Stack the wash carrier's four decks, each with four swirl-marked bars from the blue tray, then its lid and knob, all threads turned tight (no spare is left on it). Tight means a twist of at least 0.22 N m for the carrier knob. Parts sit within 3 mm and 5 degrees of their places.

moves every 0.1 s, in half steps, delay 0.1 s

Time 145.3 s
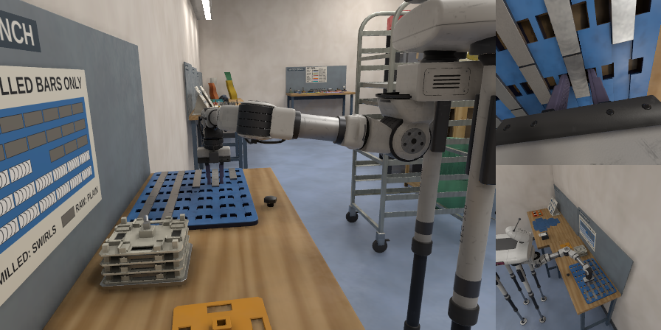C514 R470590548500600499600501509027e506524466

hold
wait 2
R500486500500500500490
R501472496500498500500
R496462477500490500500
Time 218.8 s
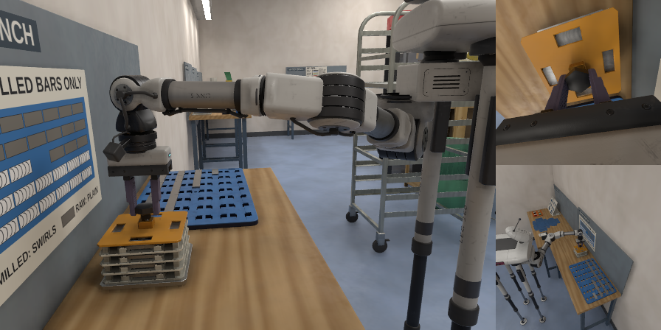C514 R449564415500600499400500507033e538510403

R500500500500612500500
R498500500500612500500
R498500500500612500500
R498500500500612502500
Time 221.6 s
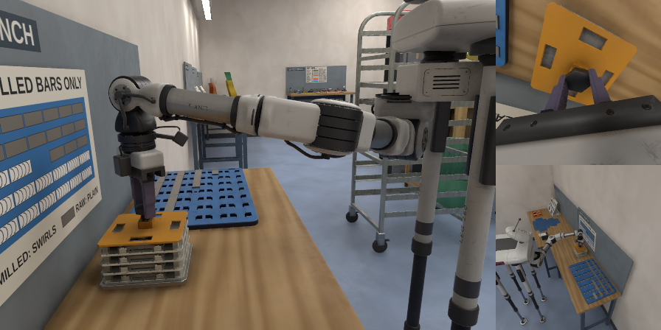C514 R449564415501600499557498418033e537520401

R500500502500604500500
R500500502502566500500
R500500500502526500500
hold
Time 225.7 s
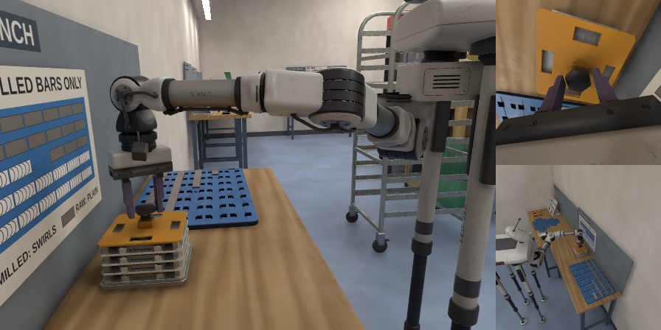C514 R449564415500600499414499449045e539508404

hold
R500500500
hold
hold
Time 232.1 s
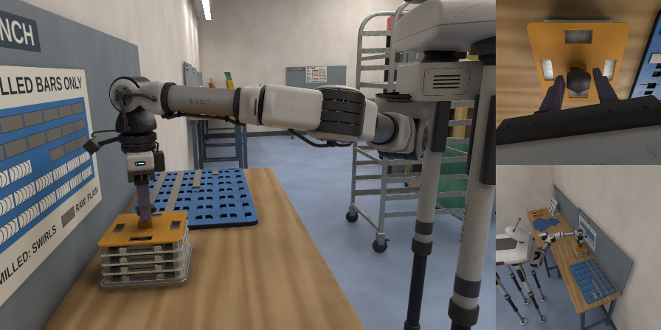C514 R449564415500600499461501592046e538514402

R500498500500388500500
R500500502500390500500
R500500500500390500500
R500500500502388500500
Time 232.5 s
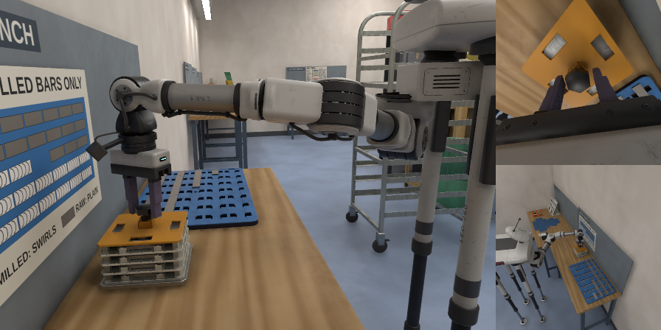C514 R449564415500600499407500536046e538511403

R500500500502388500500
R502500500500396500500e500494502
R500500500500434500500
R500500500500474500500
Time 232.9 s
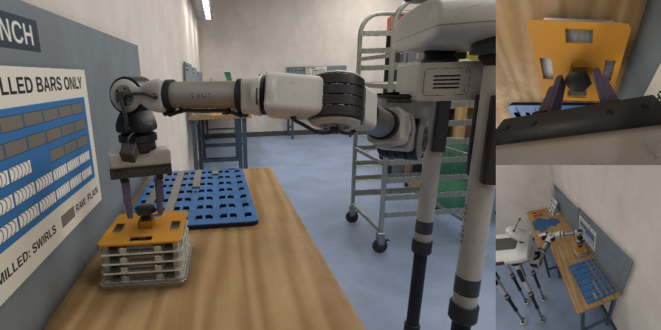C514 R449564415500600499409499459046e538509403

hold
hold
R500500500500502500479
hold
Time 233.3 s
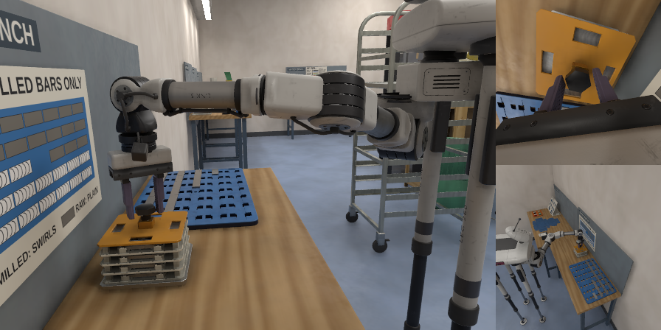C514 R449564415500600499414499449046e538509403

hold
hold
hold
hold
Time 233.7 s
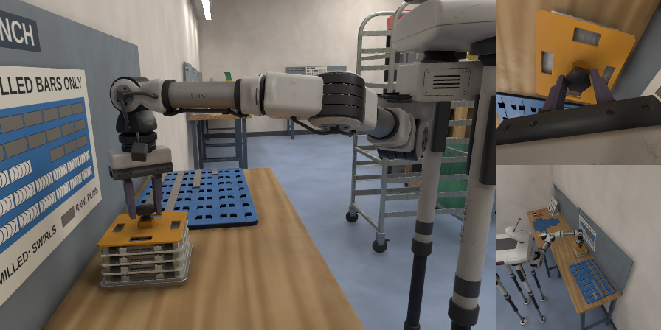C514 R449564415500600499414499449034e539509403

hold
hold
R500500500500544500500
R500500500500588500500
R500500500500610500500
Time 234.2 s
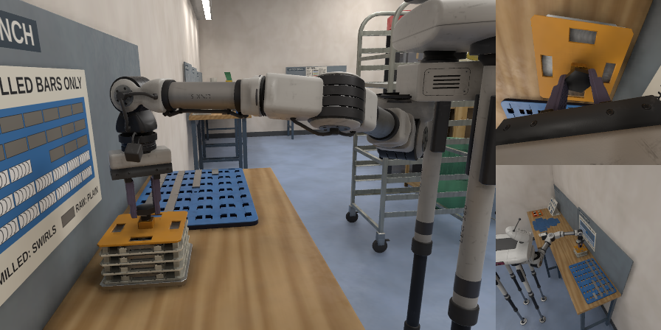C514 R449564415500600499405499468033e538510403

R500500500500612500500
R500500500500612500500
R500500500500610500500
R500500500498610500500
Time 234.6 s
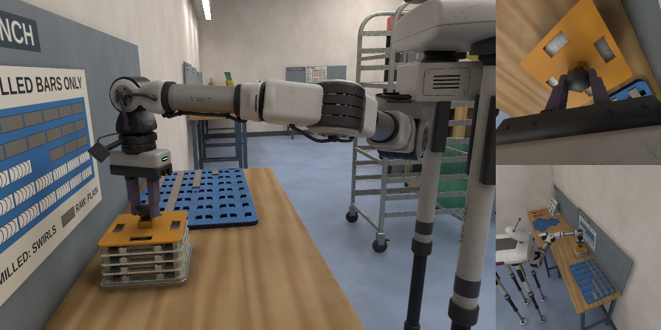C514 R449564415500600499411500546033e538512402

R498500500498612500500
R498500500498612500500
R498500500498606502500
R498500500500582502500
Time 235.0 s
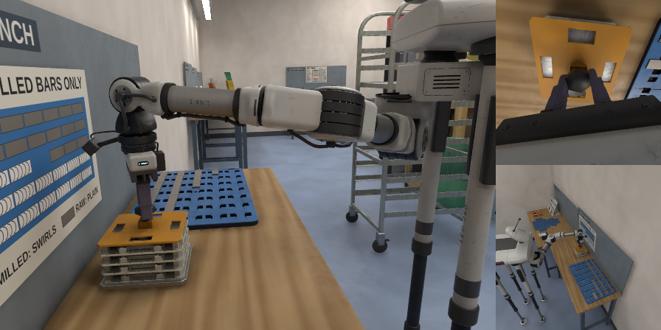C514 R449564415500600499471501596033e538515402

R498500500500556502500
R498500500500540502500
R498500500500536502500
R498500500500536502500
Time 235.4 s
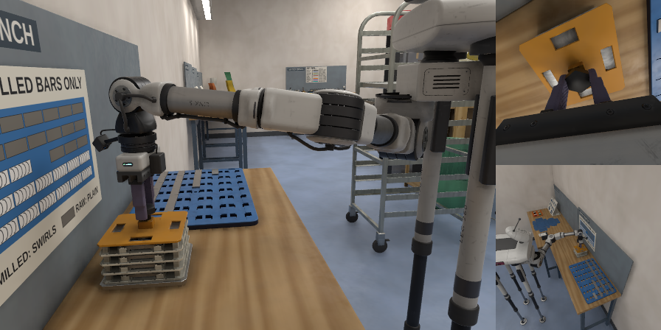C514 R449564415501600499512501599033e537516402

R498500500500542502500
R498500500500566502500
R498500500500594502500
R498500500500608502500
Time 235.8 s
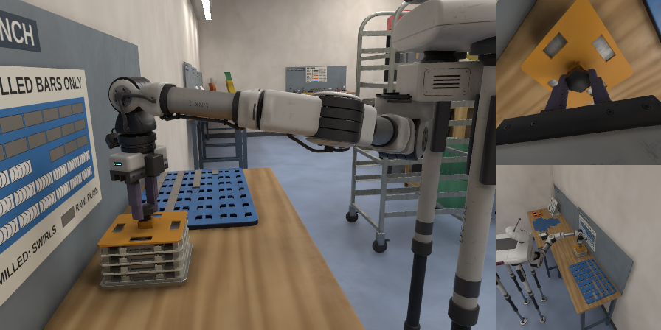C514 R449564415501600499550500587033e537517402

R498500500500612502500
R498500502500612502500
R498500502500612502500
R498500502500612502500
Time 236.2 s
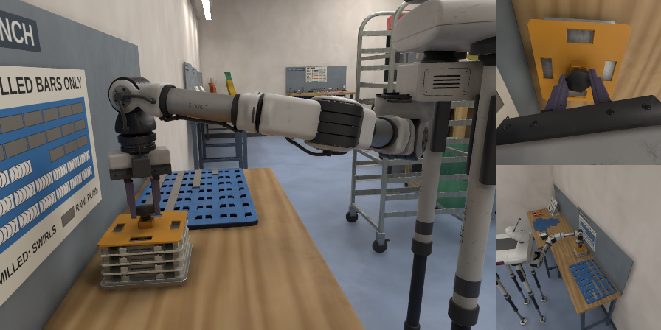C514 R449564415501600499597499524033e537518402

R498500500500612502500
R500500500500612502500
R500500502500610502500
R500500502502610502500
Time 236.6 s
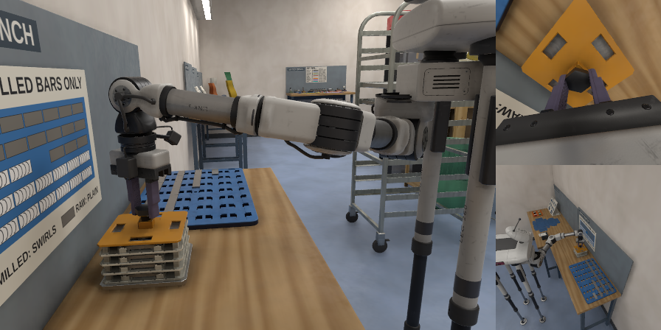C514 R449564415501600499584499446033e537520401

R500500502502612502500
R500500502502612502500
R500500502502604502500
R500500500502568500500
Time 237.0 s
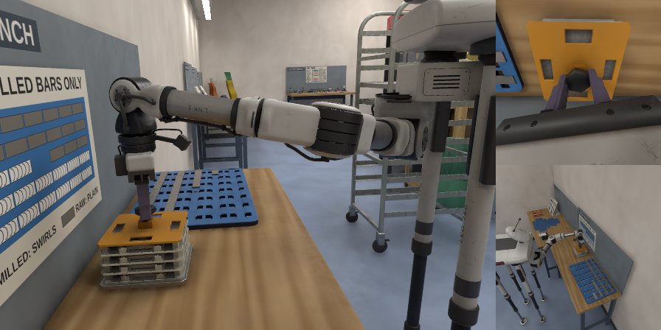C514 R449564415500600499521498402033e536521401

hold
hold
hold
R500498502502500500512
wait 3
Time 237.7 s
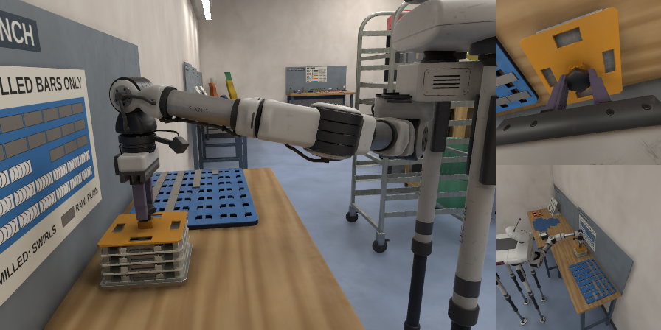C514 R449564415500600499501499400033e536521401

hold
R500502500500500500500
R500502498500476500500
R500500498500434500500
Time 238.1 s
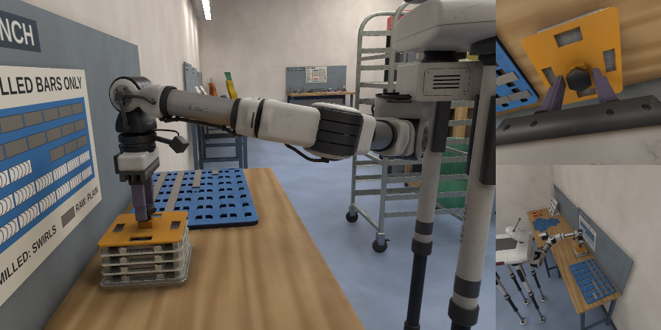C514 R449564415500600499501499400045e536521401

R500500500500402500500
R500500500500390500500
R500500500500388500500
R500500500502388500500
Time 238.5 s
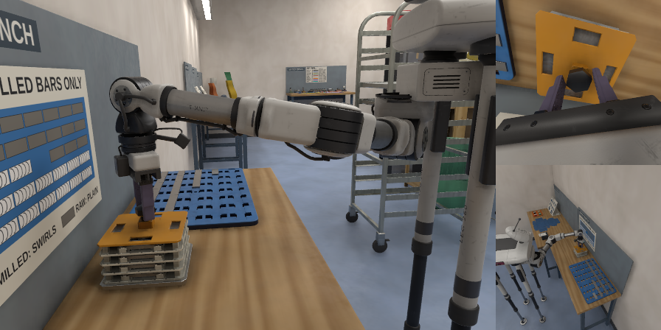C514 R449564415500600499557499418045e537520401

R500500500502388500500
R500500500500390500500
R500500500500390500500
R500500500500388500500
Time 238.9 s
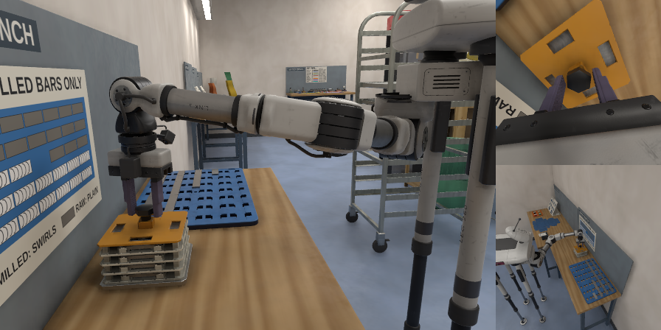C514 R449564415500600499599500485045e537519401

R500500498502388500500
R500500500502390500500
R500500500500390500500
R500500500500388500500e500498500
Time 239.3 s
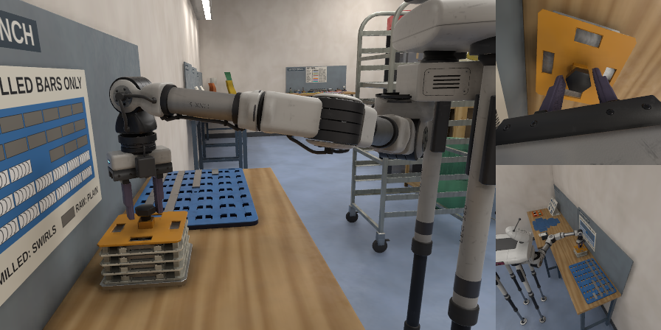C514 R449564415500600499580500561045e537517401

R500500500500388500500
R500500500500388500500
R500500500500388500500
R500500500502390500500
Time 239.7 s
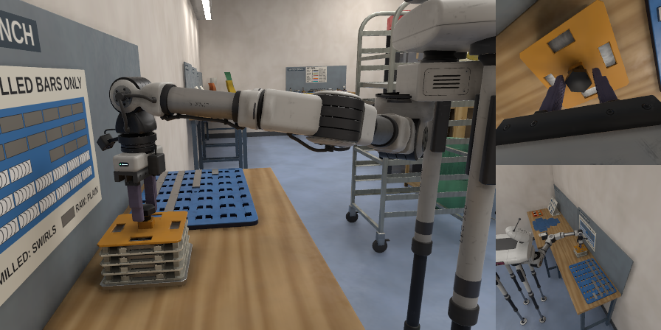C514 R449564415500600499511501599045e537516402

R500500500502390500500
R500500500500388500500
R500500500500388500500
R500500500500390500500
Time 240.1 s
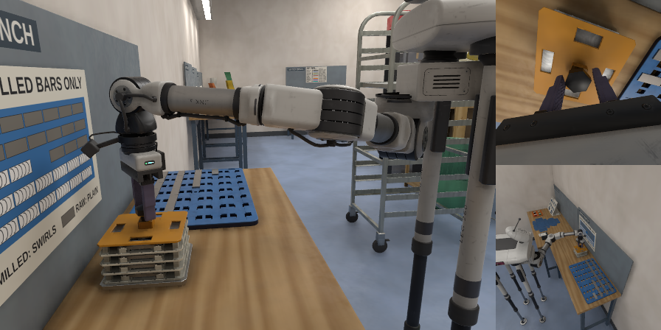C514 R449564415500600499436501577045e538514402

R500500500500390500500
R500500500500388500500
R500500500500388500500
R500500500502388500500
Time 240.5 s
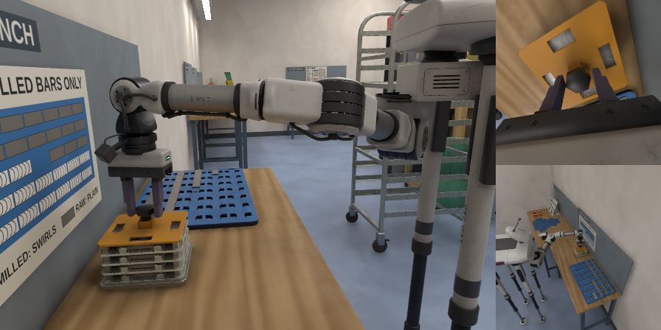C514 R449564415500600499400500507045e538511403

R500500500502414500500
R500500500500456500500
hold
hold
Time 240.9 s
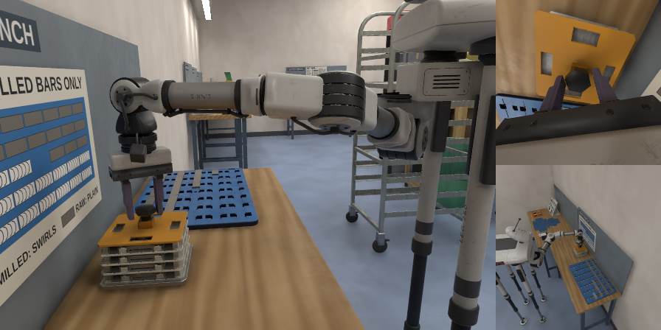C514 R449564415500600499413499450045e538509403

hold
R500500500500500500479
hold
hold
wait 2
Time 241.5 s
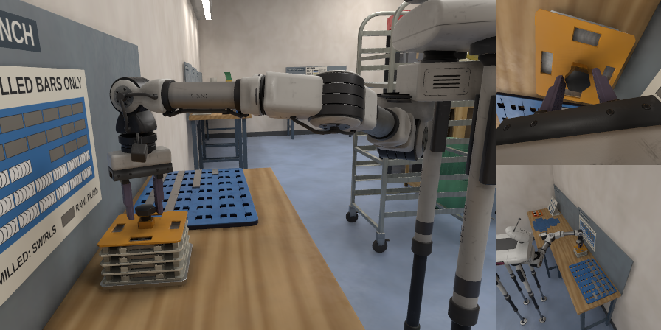C514 R449564415500600499414499449040e538509403

hold
hold
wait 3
R500500500500546500500
R500500500500590500500
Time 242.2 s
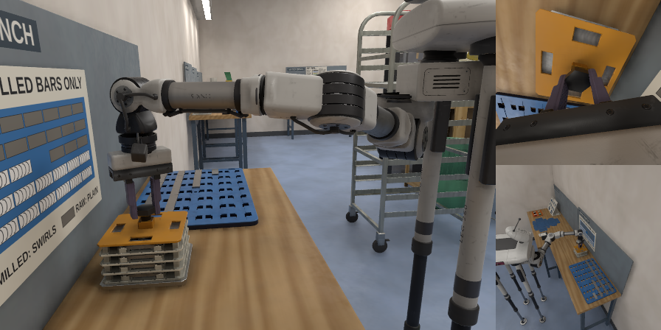C514 R449564415500600499412499452033e538509403

R500500500500610500500
R500500500500606500500
R500500500500472500500
hold
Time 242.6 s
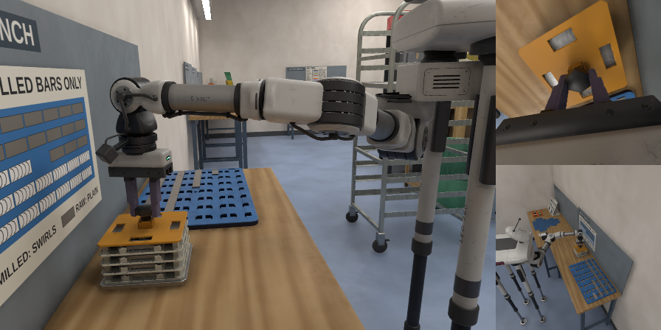C514 R449564415500600499402500518033e538512403

hold
hold
R500500500500500500500
R500500500500506500500
R500500500500522500500
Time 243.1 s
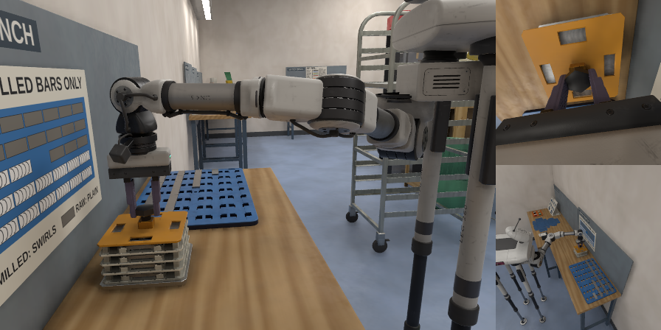C514 R449564415500600499401500486033e538510403

R500500500500540500500
R500500500500548500500
R500500500500544500500
R500500500500526500500
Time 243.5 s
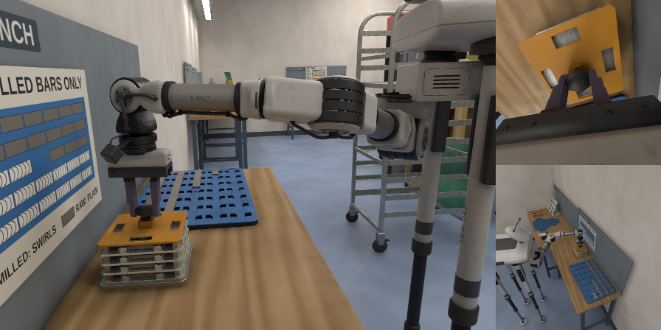C514 R449564415500600499400500508033e538511403

hold
hold
R500500500500504500526
hold
hold
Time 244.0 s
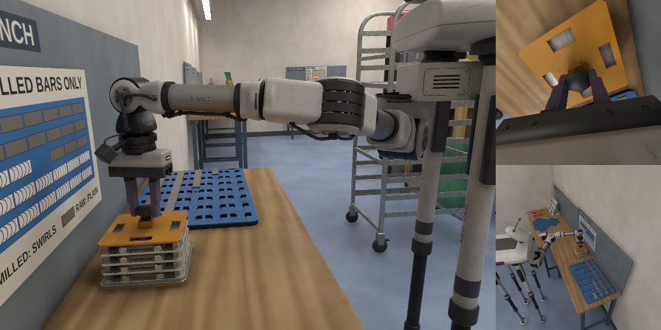C514 R449564415500600499402500518033e538512403

hold
hold
hold
R500494500
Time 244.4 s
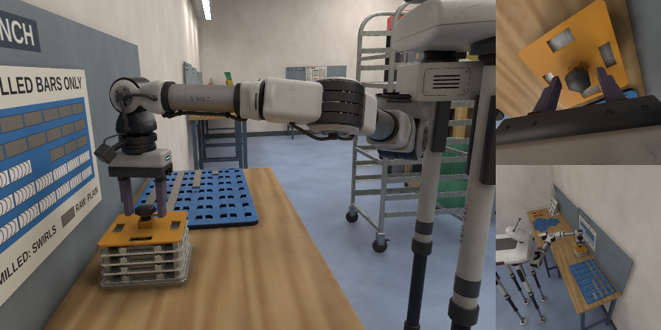C514 R449564415500600499402500519059e538512403

R500476500
R500454500
R500430500
R500414500
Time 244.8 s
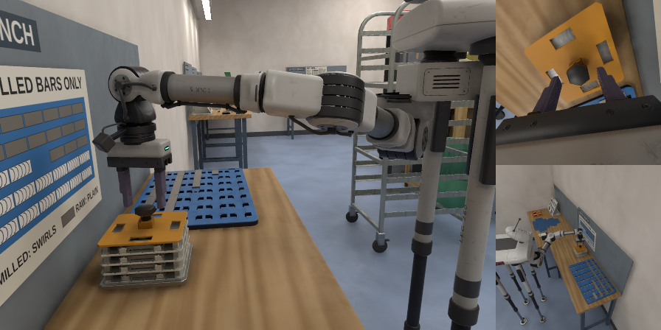C514 R449558415500600499402500519059e538509404

R500406500
R500416500
R500452500
R500486500
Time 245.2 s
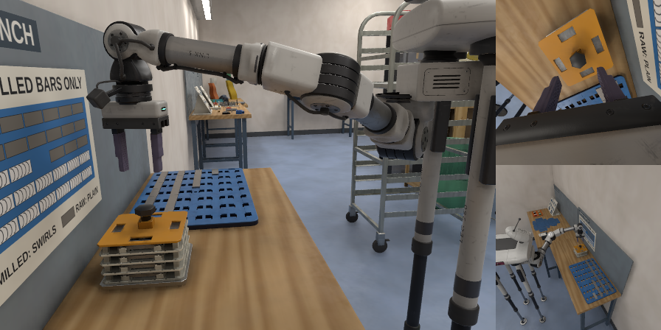C514 R449540415500600499402500519059e537502409

R500502498
hold
hold
R500500500
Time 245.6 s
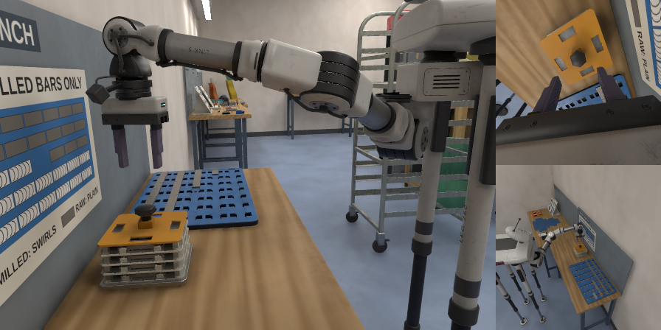C514 R449539415500600499402500519059e537501409

hold
hold
hold
hold
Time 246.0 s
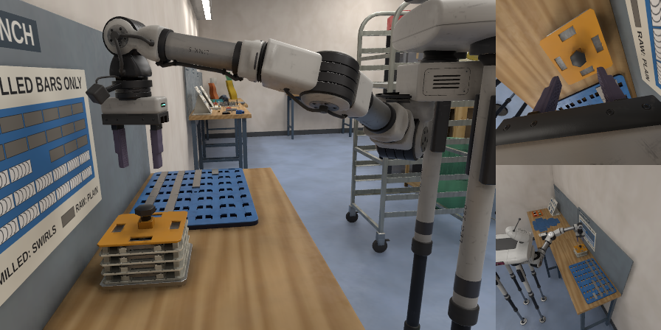C514 R449539415500600499402500519059e537501409

done
